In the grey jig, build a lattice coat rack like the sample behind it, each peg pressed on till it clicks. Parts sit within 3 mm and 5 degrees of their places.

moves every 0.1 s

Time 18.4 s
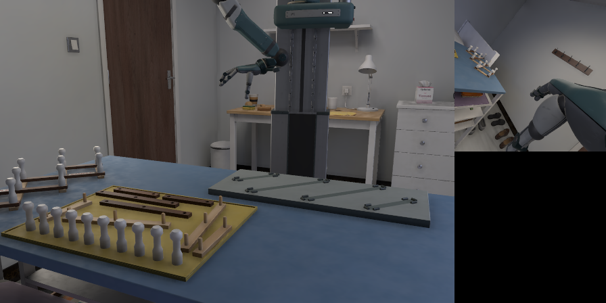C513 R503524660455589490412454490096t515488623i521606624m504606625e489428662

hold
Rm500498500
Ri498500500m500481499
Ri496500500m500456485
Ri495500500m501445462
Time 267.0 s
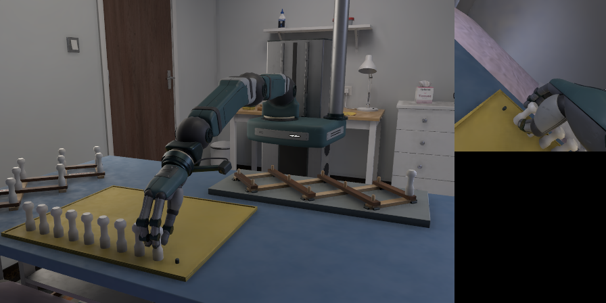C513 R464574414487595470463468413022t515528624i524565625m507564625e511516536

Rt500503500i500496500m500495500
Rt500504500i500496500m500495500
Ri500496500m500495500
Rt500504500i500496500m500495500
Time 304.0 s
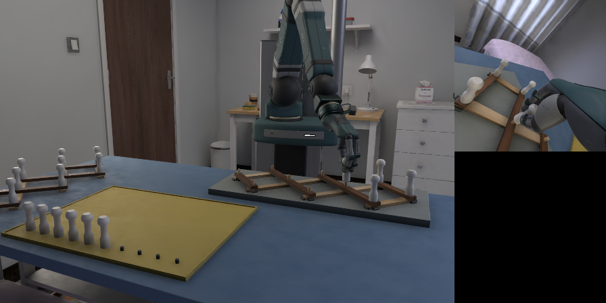C513 R571563493502599487515487402004t515536624i524555625m506555625e553443579

R500505499
R500502500
R501502501
R501503501
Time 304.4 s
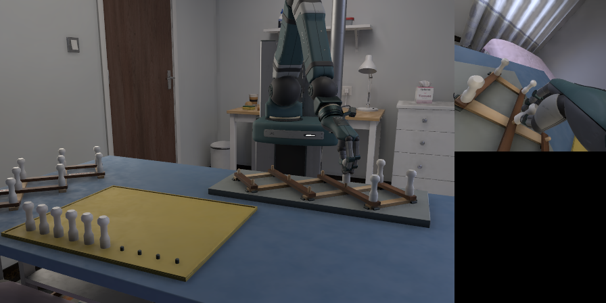C513 R571563493502599487516487402004t515536624i524555625m506556625e553444578

R500503502
R499504502
R499504501
R500505500
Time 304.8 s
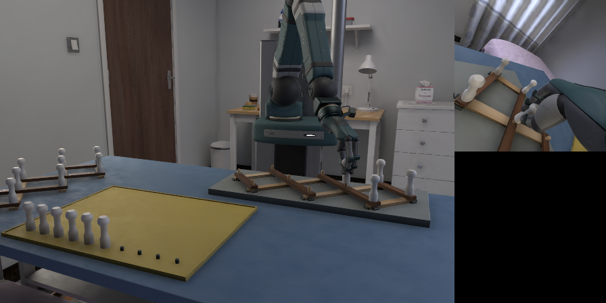C513 R571564493502599487515486402003t515537623i524555625m506556625e553444578

R501506500
R501507501
R501508501
hold
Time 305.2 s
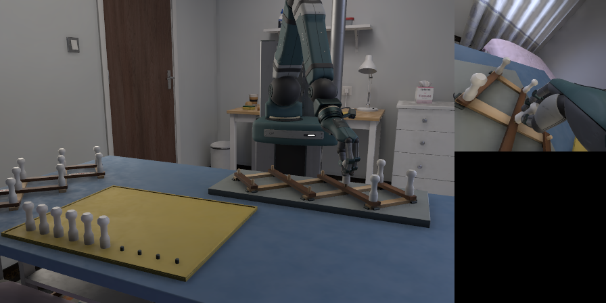C513 R571565493502599487516487402003t514538623i524555625m506556625e554444577

Rt502509497i498494498m500492496
Rt502505499i498496499m500494498
Rt502507499
R500501500t502506499
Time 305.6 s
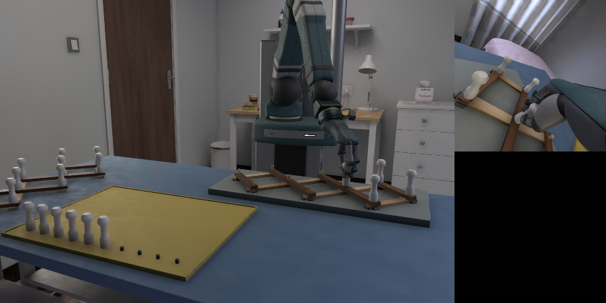C513 R571566493502599487516487402004t515537624i524555625m506555625e554445577

R500503500m500496498
R500505500t501509497i499495498m500495497
R500507500t501507498i499496499m500496498
R500508500t501508497i499496498
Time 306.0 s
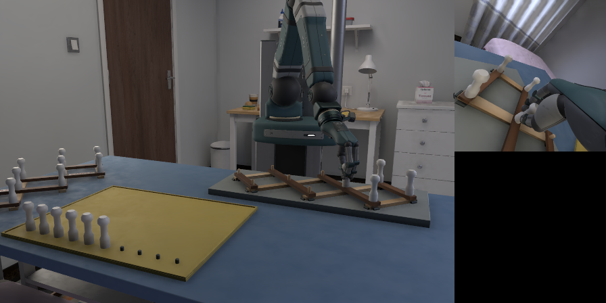C513 R571567493502599487516486402004t516537624i524555625m506555625e554445575

R500510500t501509497i499495498m500495498
R500511500t501511497
R500512500t501512496
R500513500
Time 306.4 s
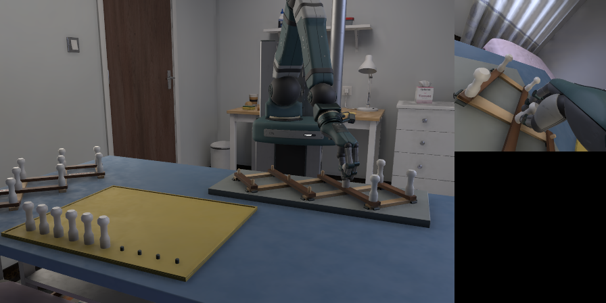C513 R571568493502599486516486402004t516536624i524555625m506555624e554446574

hold
Ri498495498
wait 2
R500506500501500500500t500506498i499497499m500497499
R500500500500500500500t500499500i501500500m500500501
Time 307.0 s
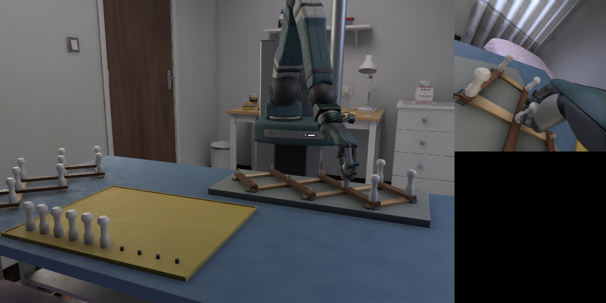C513 R571568493502599486516486402005t516536623i524556625m506555624e554445575

R500499500t500497500i500502500m500502500
Rt500496500i500504500m500505500
Rt500488500i500513500m500514500
Rt499487501i499515500m500513501
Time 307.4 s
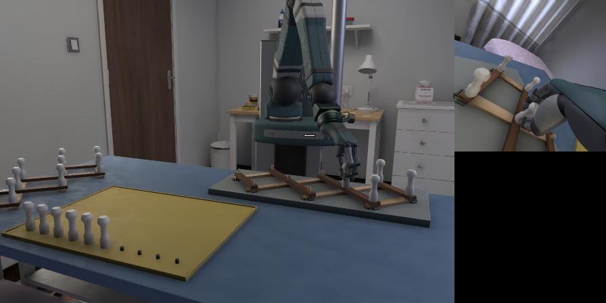C513 R571567493502599486516485402022t516528624i525564625m506565625e554445575

Rt499492500i499510500
Rt499498500
hold
R500498500
R500488500
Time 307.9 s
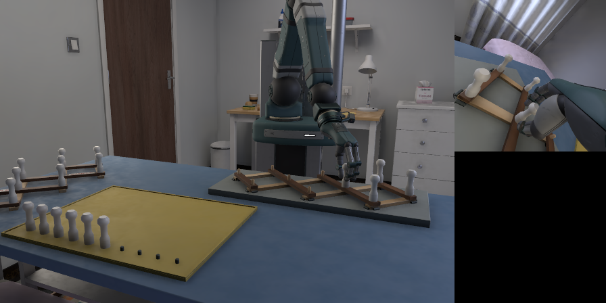C513 R571567493502599486516485402033t515523624i523571625m506570625e554445575

R499477499
R496469494499501500500
R491468486499503500500
R481478473499505500500
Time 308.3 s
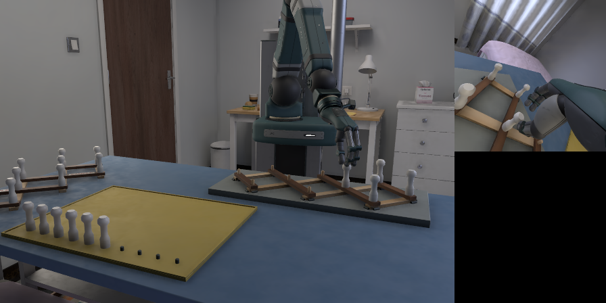C513 R569556490502599485514485402033t515523624i523571625m506570625e552442583

R472490463498507500500
R466497458497508500500
R463499459497508500500
R461500461497508500500
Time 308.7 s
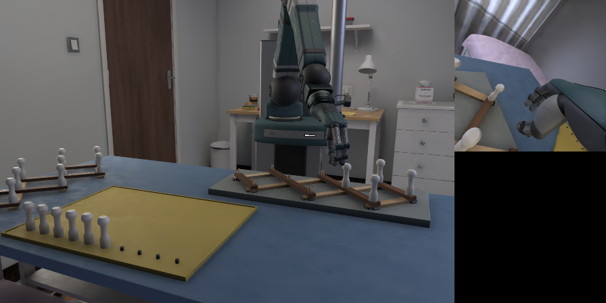C513 R556553474501598482503482402033t515523624i523571625m506570625e549445575

R459501462497508500500
R457501464497508500500
R456500466497508500500
R454500468497508501500
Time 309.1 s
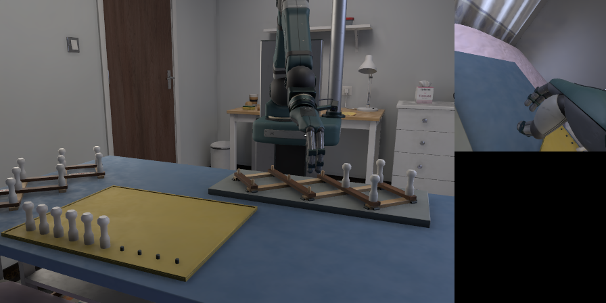C513 R540553459499598479492479403033t515523624i523571625m506570625e544451565

R453500470497507501500
R452500472497507501500
R451500473496507501500
R451501475497507501500
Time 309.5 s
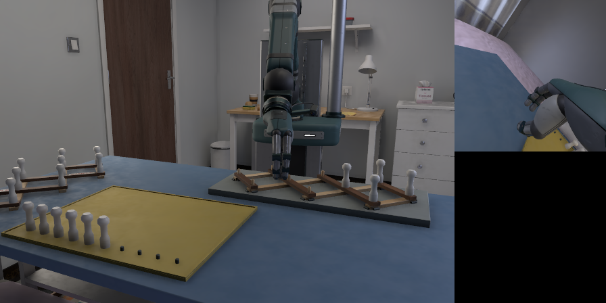C513 R520553446495597475482475405033t515523624i523571625m506570625e537457557

R450500477497507501500
R449500479497507501500
R448500481497507501500
R447500482497507501500
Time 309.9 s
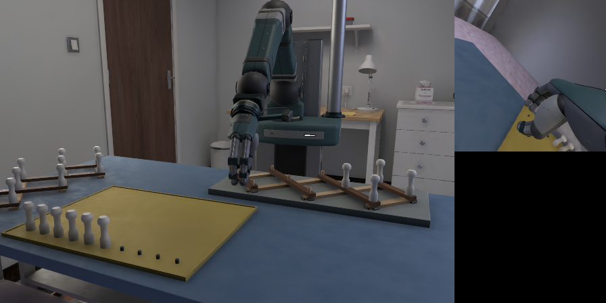C513 R499553437492596473473472408033t515523624i523571625m506570625e530465551

R447500484497507501500
R447500486498507501500
R446500487498507501500
R446500489497507501500
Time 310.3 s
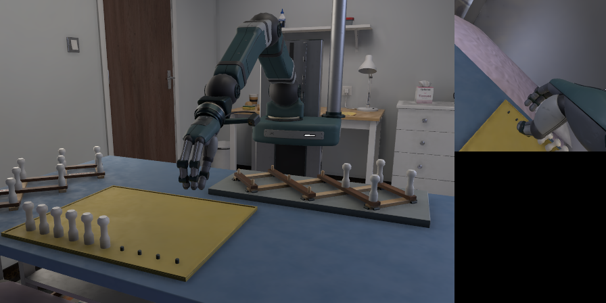C513 R477553430488595471464469412033t515523624i523571625m506570625e521475546

R446500491497507501500
R446500493498506502500
R446501494498506502500
R447503496498506501500
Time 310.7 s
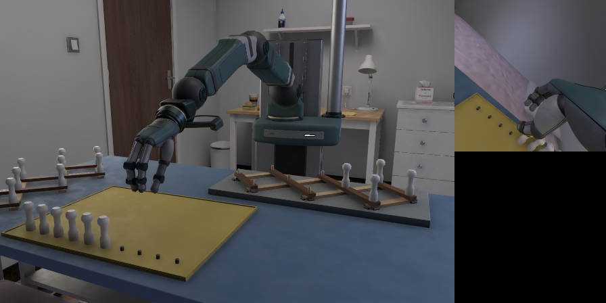C513 R455553427484594470457466417033t515523624i523571625m506570625e511488543

R450506497498506501500
R460510498498505501500
R470513500498503501500
R483512500
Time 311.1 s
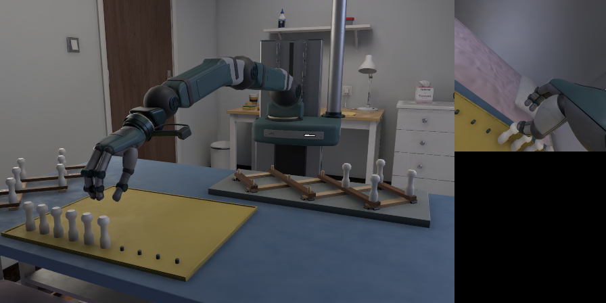C513 R438557426481593469451464421033t515523624i523571625m506570625e504506541

R493510500499501501500
R499506500
hold
hold
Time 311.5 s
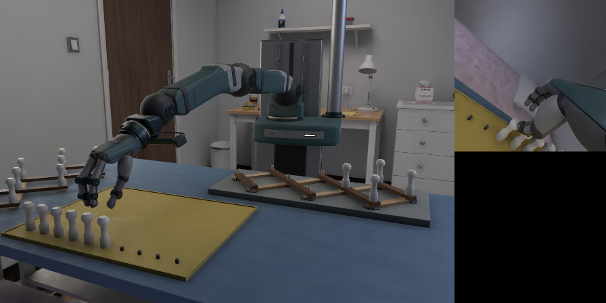C513 R436560426480593468451463421033t515523624i523571625m506570625e503509541

R500508500
R500516499501500500500
R500522500
R501523501
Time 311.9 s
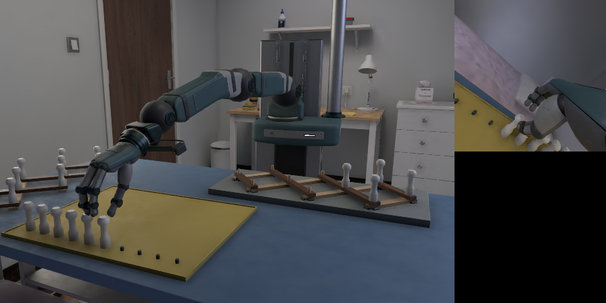C513 R436565426481593469451464421033t515523624i523571625m506570625e503513541

R501520502
R501517502
R501512501
R501508501
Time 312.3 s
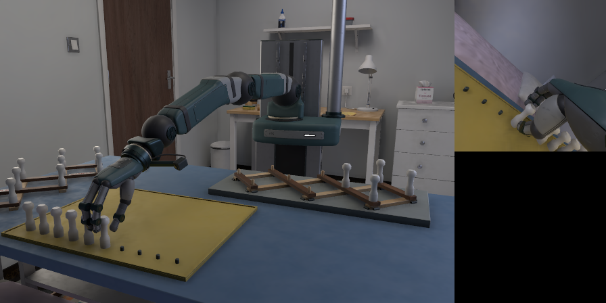C513 R436573426481593469451464421033t515523624i523571625m506570625e503515540

R500504500
R500502500
hold
Rt500505500i500496500m500495500
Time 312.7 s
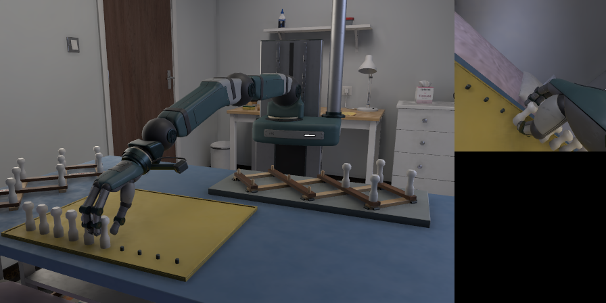C513 R436574426481593469451464421033t515523624i523571625m506570625e503516540

hold
Ri500496500m500495500
Rt500503500i500496500m500495500
Rt500503500i500496500m500495500
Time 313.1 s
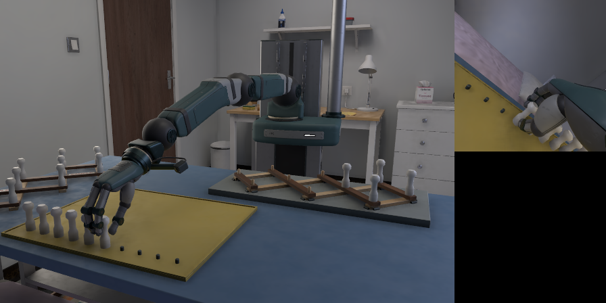C513 R436574426481593469451464421022t515528624i523566625m506564625e503516540

Ri500496500m500495499
Rt500503500i500496500m500495499
Rt500503500i500496500m500495500
Rt500503500i500496500
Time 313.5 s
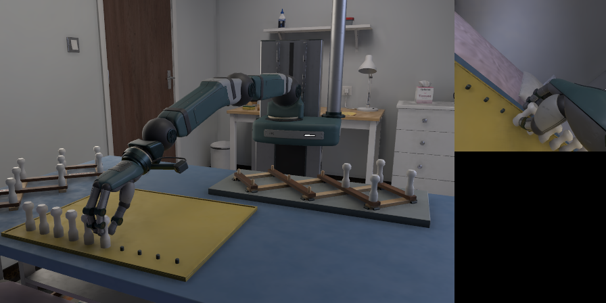C513 R436574426481593469451464421013t515532624i523561625m506558625e503516540

Rt500503500i500496500m500496500
Rt500503500i500496500m500495500
Rt500499500i500495500m500495500
Rt500501500i500499500m500500499
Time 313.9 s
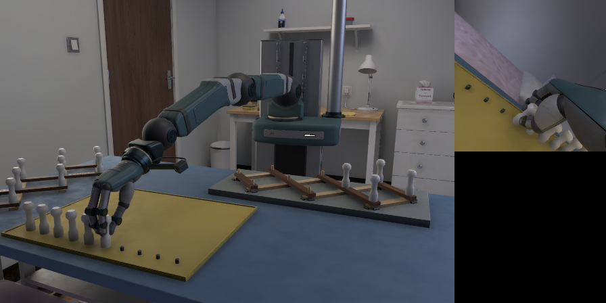C513 R436574426481593469451464421008t515533624i524557626m506553626e503516540

Rt500506498i500499499m500499498
Rt501512496i499497498m500498498
Rt501514496i499495498m500496498
R500499500t501512497m499495498
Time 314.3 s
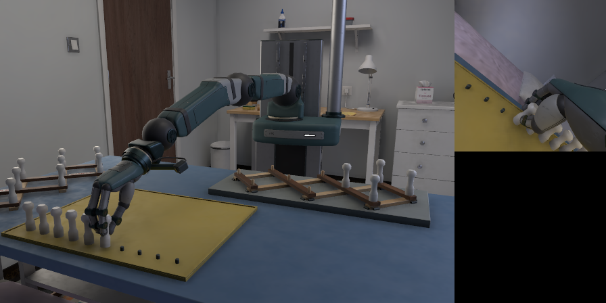C513 R436574426481593469451464421005t515535623i524557625m507553624e503516540

R500494500
R500487500i499494498
R500481500
R500477500
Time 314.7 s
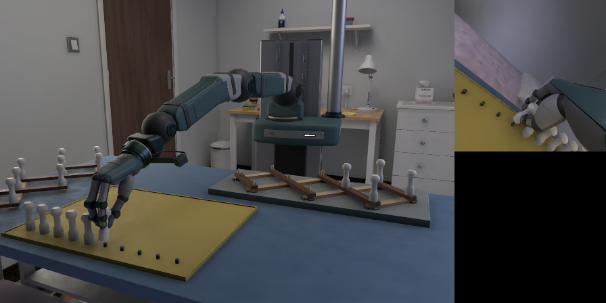C513 R436569426481593469451464421003t515537624i524557625m506551624e503512541

R502472500t502511496i498492497
R505465500
R518461502501498499500
R532464505502497499500t502509497i498493498m501499500
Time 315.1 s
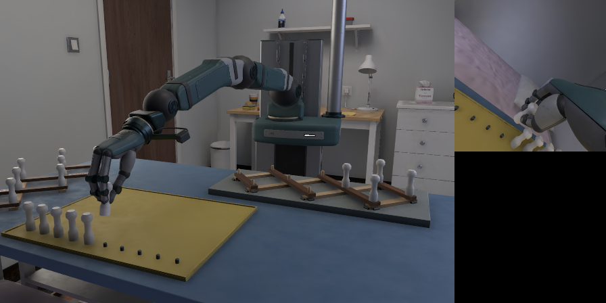C513 R439556427481593469452464420002t515537623i524557625m505551624e505501542

R544474508502495499500t502507498
R551486510503494499500i498494498
R554494512503494498500t501508498i498493498
R556498513503494498500t501510497i498492497
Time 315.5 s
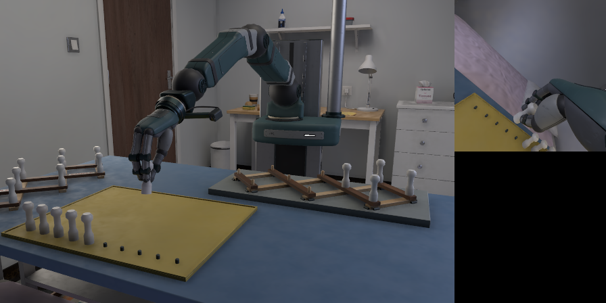C513 R460548431485594471458467416003t516536624i524557625m506550624e514480547

R555500515503494498500t501512496i498491497m500498499
R555501517503494498500
R554500519503494498500m500499500
R554500520503493499500
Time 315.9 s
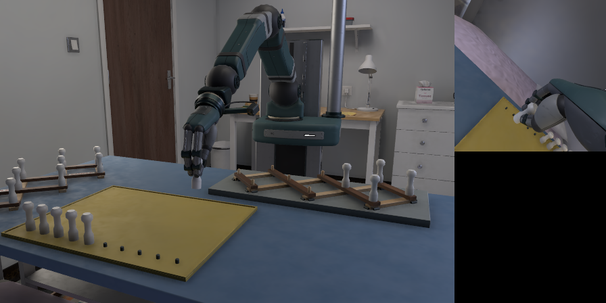C513 R482548438489596473464471411003t516536624i524557625m506550624e524466552

R553500521504493499500
R552500523504493499500
R551500525503493499500
R550500527503493498500
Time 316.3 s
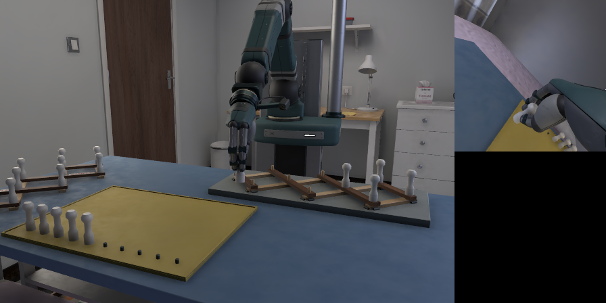C513 R504548448492597476474475407003t516536624i524557625m506550624e532457560

R549500529504494498500
R548500531504493499500
R547500533504493499500
R546501535504493499500
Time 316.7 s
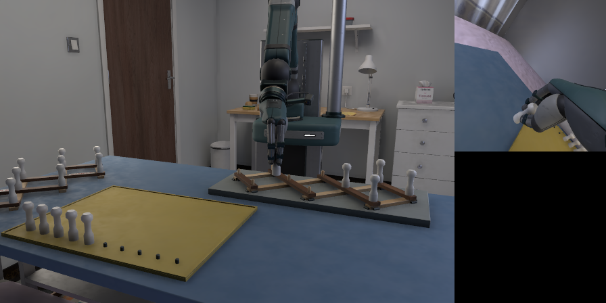C513 R523548462496598480482479404003t516536624i524557625m506550624e540449569

R544501536504493499500
R541503536504493499500
R536509533504494499500
R529516528503495499500
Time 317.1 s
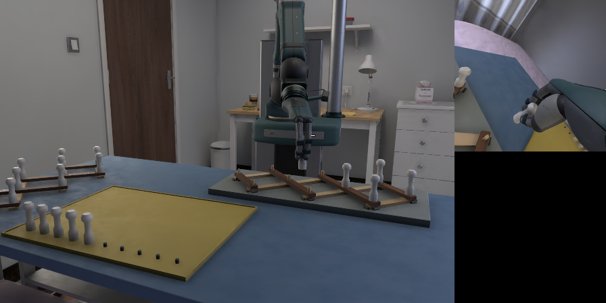C513 R540550477498599484492484402003t516536624i524557625m506550624e545443579

R519521519502496500500
R511523510
R505519504
R502512501
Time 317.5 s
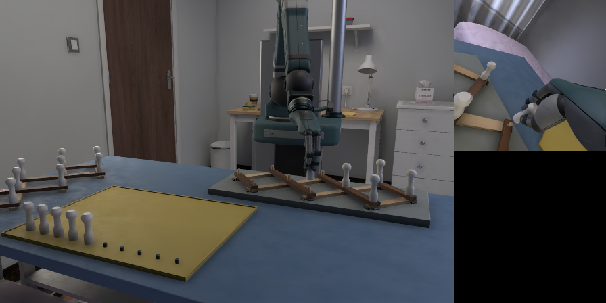C513 R545559483499599486495486401003t516536624i524557625m506550624e546444577

R501505500
hold
hold
R500500500
R500501500
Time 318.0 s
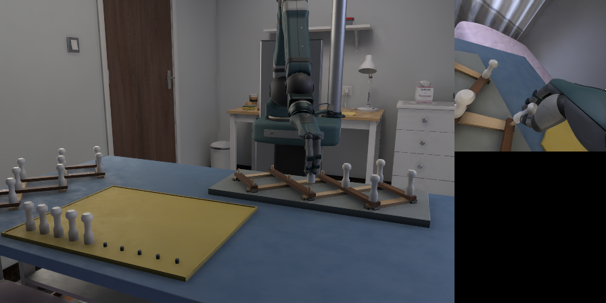C513 R546560483499599486495486401003t516536624i524557625m506550624e546445576

R498506501
R497510501
R498508500
R499505499
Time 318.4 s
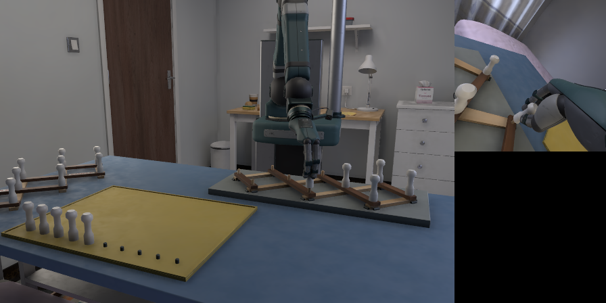C513 R545563483499599486495486401002t516536624i524557625m506550624e546446574

R500502500
R501502501
R501503501
R500503502i498490496m500500501
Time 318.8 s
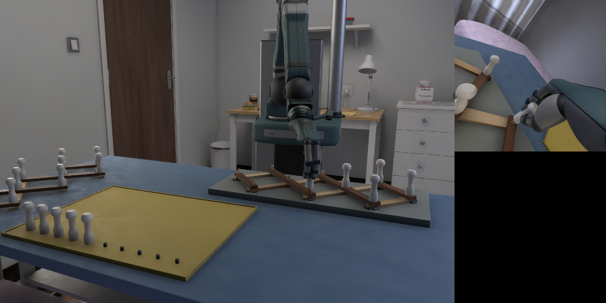C513 R545563483499599486495485401002t515537624i524557625m506550624e546446573

R499504502
hold
R500505501i498491497
R501507500
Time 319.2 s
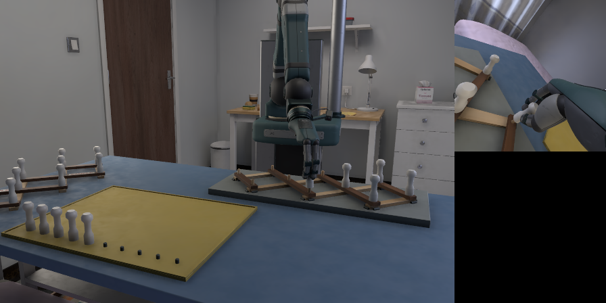C513 R545564483499599486495486401002t515537624i524557625m506551625e546446573

R501508501
R500504499
R500501500
hold
